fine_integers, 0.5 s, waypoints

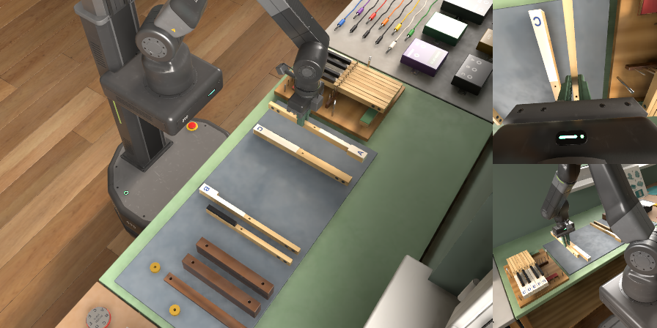R 487 83 89, 0 0 -100, 1 100 0, 12. Base. Camera 918 -766 1258, -33 45 -83, 81 59 -1
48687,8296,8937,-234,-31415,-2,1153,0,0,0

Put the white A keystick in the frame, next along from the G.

49339,10882,12816,-5692,-30834,-74,0,-1,-3,-3
